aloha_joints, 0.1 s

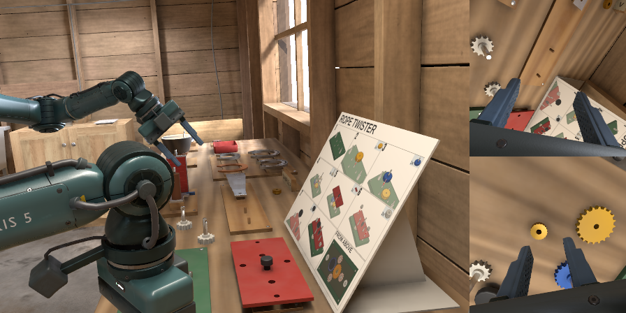R joints 66 35 -61 69 70 -96 -13, 560 -260 80, -4 6 -100, -66 75 7, 38. L joints 48 68 -40 107 56 -73 -39, 541 388 188, 60 6 -80, 75 31 59, 65. Torso joints 439. Base. Camera 665 -660 381, -1 98 -20, 100 0 -6
[0.833, 1.186, -0.703, 1.872, 0.982, -1.278, -0.676, 0.59, 1.146, 0.617, -1.058, 1.208, 1.227, -1.680, -0.234, 0.34, 0.439, 0.000, 0.000, 0.000]

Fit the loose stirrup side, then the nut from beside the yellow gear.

[0.829, 1.166, -0.684, 1.866, 0.980, -1.278, -0.577, 0.59, 1.142, 0.615, -1.091, 1.213, 1.176, -1.650, -0.313, 0.34, 0.439, 0.000, 0.000, 0.000]
